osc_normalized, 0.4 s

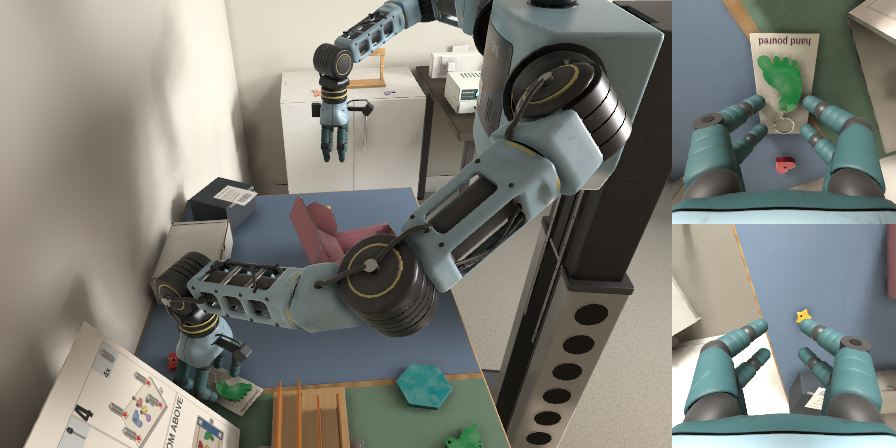R 405 -282 151, 0 0 -100, 0 100 0, 32, tips 19 -24 131, 19 24 131, -19 24 131, -19 -24 131. L 545 293 17, 0 0 -100, 39 92 0, 38, tips 18 27 130, 19 -27 130, -19 -27 130, -19 27 130. Base. Camera 269 753 690, 11 -80 -59, -99 -12 -2

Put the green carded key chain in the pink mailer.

[0.002, 0.001, -0.001, 0.000, 0.000, 0.000, 0.43, 0.000, 0.000, 0.000, 0.000, 0.000, 0.000, 0.000, 0.000, 0.000, 0.000, 0.000, 0.000, 0.005, 0.002, 0.158, 0.000, 0.000, 0.000, 0.59, 0.000, -0.024, -0.007, 0.000, 0.034, -0.008, 0.000, 0.033, -0.008, 0.000, -0.037, -0.013, 0.000, 0.000, 0.000]
